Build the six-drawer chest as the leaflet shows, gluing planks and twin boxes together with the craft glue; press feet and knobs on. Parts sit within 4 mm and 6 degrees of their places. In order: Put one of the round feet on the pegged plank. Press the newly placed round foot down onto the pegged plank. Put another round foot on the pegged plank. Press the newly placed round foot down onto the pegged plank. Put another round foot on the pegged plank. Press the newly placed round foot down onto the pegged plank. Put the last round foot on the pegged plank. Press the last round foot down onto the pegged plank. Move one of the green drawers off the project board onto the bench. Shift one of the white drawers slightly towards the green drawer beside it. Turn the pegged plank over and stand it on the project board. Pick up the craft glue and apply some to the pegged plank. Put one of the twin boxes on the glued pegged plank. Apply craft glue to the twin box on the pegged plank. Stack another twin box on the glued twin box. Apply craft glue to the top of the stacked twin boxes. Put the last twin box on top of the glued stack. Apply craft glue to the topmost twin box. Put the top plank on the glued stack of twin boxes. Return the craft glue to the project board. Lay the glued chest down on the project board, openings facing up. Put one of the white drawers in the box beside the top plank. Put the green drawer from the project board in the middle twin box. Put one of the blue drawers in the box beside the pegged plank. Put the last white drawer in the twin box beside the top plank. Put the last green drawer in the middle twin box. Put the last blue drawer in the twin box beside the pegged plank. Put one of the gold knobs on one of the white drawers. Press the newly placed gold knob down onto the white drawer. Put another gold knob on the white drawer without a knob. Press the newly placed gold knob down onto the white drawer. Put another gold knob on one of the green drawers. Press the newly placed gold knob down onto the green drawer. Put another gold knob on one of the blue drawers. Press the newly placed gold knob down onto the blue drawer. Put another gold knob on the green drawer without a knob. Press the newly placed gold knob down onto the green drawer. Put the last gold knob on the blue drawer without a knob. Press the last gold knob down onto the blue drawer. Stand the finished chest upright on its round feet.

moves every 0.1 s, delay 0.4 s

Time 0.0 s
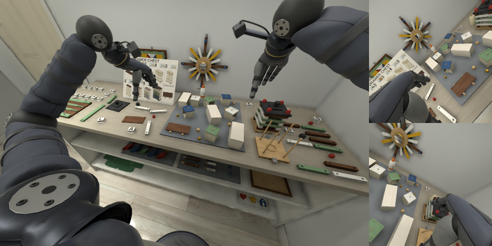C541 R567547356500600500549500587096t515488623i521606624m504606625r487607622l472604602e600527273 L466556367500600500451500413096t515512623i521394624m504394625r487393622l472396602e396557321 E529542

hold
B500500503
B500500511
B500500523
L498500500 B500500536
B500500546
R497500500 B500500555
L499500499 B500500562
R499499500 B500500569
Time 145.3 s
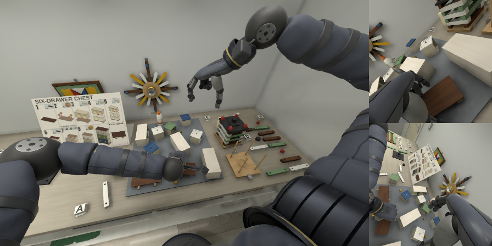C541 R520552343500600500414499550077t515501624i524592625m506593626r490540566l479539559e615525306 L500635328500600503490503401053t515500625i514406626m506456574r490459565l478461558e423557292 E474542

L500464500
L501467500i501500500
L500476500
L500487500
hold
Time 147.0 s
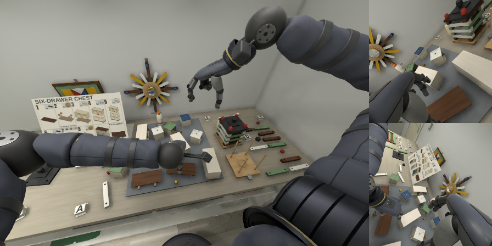C541 R520552343500600500414499550077t515501624i524592625m506593626r490540566l479539559e615525306 L500617328500600503490503401086t515509623i522396625m505419623r490460566l479461559e419550291 E474542

hold
B500500499
B500500490
B500500473
B500500454
R503500500 L503500499500500501500 B500500442
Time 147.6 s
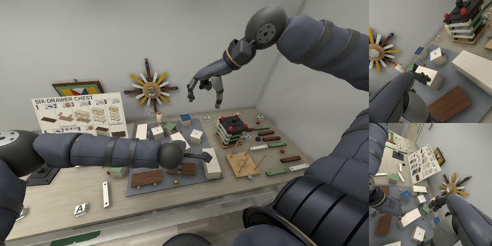C541 R520552343500600500414499550077t515501624i524592625m506593626r490540566l479539559e615525306 L500617328500600503490503401096t515512623i523395624m506394625r490460566l479461559e419550291 E474542

R504500500 B500500439
B500500444
B500500455
B500500471
R497500499
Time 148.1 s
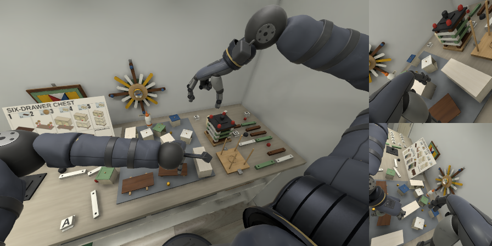C541 R521552343500600500414500550077t515501624i524592625m506593626r490540566l479539559e617525303 L500617328500600503490503401096t515512623i523395624m506394625r490460566l479461559e422550293 E474542

R497500500 L498500500
hold
hold
L500500500
hold
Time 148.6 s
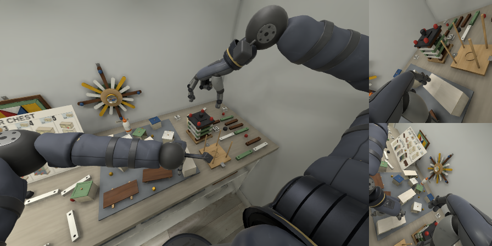C541 R521553343499600500414499550077t515501624i524592625m506593626r490540566l479539559e615525306 L500617328499600503490503401096t515512623i523395624m506394625r490460566l479461559e419550291 E474542

hold
hold
L487499507502494496500t500494501i500511501m500506500
L474499515504486492500t500488501i500517501m500512500
L461499521506479487500t500487501i500516501m500512500
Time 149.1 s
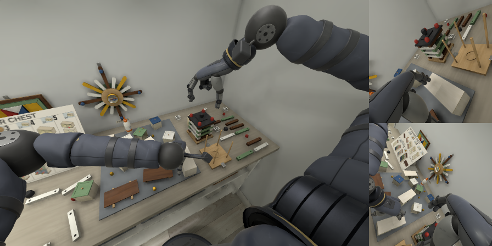C541 R520553343500600500414499550077t515501624i524592625m506593626r490540566l479539559e615525306 L500617328499600503490503401096t515512623i523395624m506394625r490460566l479461559e419550291 E474542

L454498525508476485500t500487500i500514500m500512500e464514480
L456498523507478487500t500488500i500506500m500512500
L463499520506481489500t500497500i500501500m500507500
L464499521507481489500t500494500i500504500m500502500
L461499523508479488500t500497500i500502500m500503500e482514484
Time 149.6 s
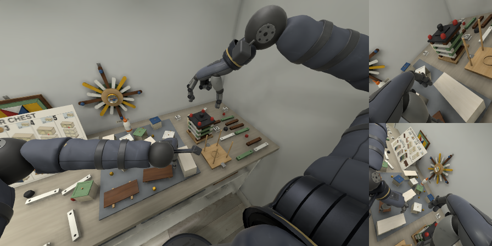C541 R520553343500600500414499550077t515501624i524592625m506593626r490540566l479539559e615525306 L490616334509599509509508401079t515501624i523410625m506405625r490460566l479461559e411554287 E474542

L462499521507480489500t500496500i500502500e487512487
L466499519507483491500t500490499i500505500m500507499r500500498l500500498e490512489
L465499520508482491500t500498500i500501500m500501500r500500501l500501500e492513490
L462499522508480490500i500499500m500501500r500500501l500500501e492512490
L463499521508481490500m500499500r500500501e495512492
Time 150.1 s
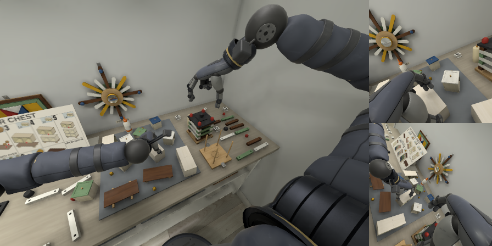C541 R520552343500600500414499550077t515501624i524592625m506593626r490540566l479539559e615525306 L469615348525593528549513414058t515490624i523419625m506415625r490460566l479461559e397561277 E474542

L467499519508483492500e497511494
L466500520508483492500t500501500e499510496
L463499521509482492500e501510498
L464499521509482492500e502510499
L465499521509482493500e505511501
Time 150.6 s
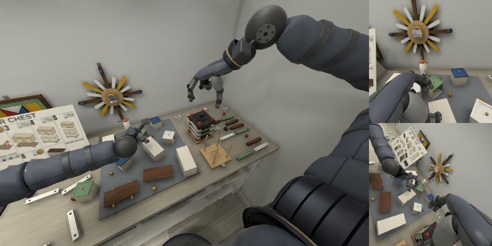C541 R520552343500600500414499550077t515501624i524592625m506593626r490540566l479539559e615525306 L450614360528582550578512438052t515487624i523419625m506419625r490460566l479461560e393568272 E474542

L462500523510481493500e508511504
L459499525511480493500e510509506
L467499521509484494500
L478499514506489497500
L489500506503494499500e506508502
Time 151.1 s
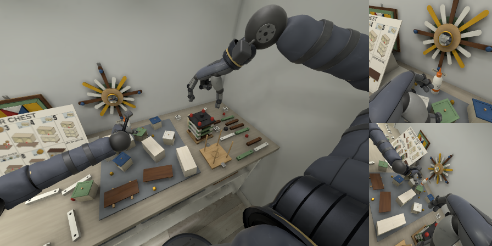C541 R520552343500600500414499550077t515501624i524592625m506593626r490540566l479539559e615525306 L431614372519569570595506468053t515487624i523419625m506419625r490460566l479461560e393573271 E474542

L497500501
hold
hold
L501509509
L501518518
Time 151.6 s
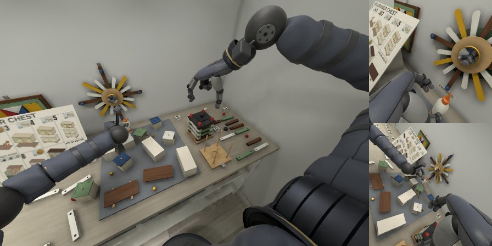C541 R520553343500600500414500550077t515501624i524592625m506593626r490540566l479539559e615525306 L416613382506558581600500492053t515488624i523419625m506419625r490460566l479461560e398578273 E474542

L502521520
L502518518
L502515515501500500500
L501512512
L500507506
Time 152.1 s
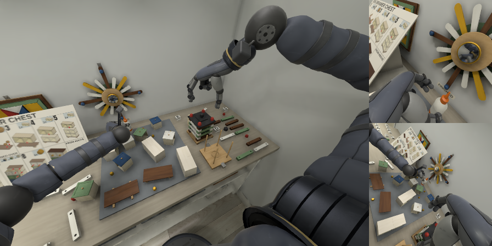C541 R520553343500600500414499550077t515501624i524592625m506593626r490540566l479539559e615525306 L415617386505558581600500493053t515488624i523419625m506419625r490460566l479461560e402580275 E474542

hold
hold
Lt500495500i500504500m500504500
Li500505500
Lt500495500i500505500m500504500
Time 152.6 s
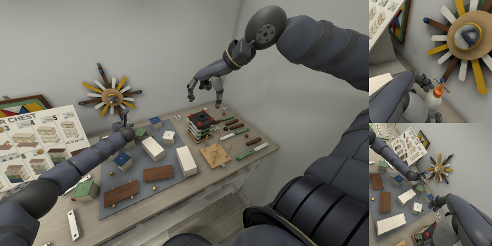C541 R520553343500600500414499550077t515501624i524592625m506593626r490540566l479539559e615525306 L416624393505557582600500493053t515488624i523419625m506419625r490460566l479461560e410583279 E474542

Lt500496500i500505500m500504500
Lt500496500i500504500m500504500
Lt500496500i500504500m500504500
Lt500496500i500504500m500504500
Lt500496500i500504500m500504500
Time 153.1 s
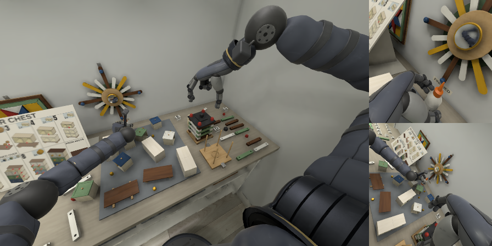C541 R520553343500600500414499550077t515501624i524592625m506593626r490540566l479539559e615525306 L416624393505557582600500493044t515483624i523424625m506423625r490460566l479461560e410583279 E474542

Lt500496500i500504500m500504500
Lt500501500i500499500m500504500
Lt500496499i500501500m500501500
Lt501487497i500505499m500504499r500500498l500500498
Lt502479495i499509498m500507498r500500497l501500497
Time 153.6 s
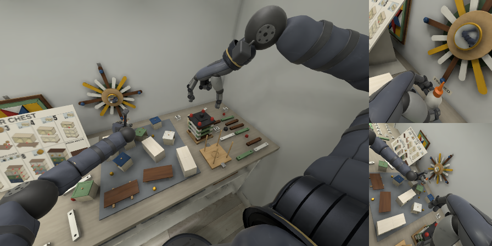C541 R520553343500600500414499550077t515501624i524592625m506593626r490540566l479539559e615525306 L416624393505557582600500493033t515478625i524430625m506430625r490460566l479461560e410583279 E474542

Lt502479494i499510497m499509496r500500497
Lt502479494i499512497m499511496r500500497l501499497
Lr500500497
Lm500510497r500500497l500500498
Lr500500497l500500498
hold
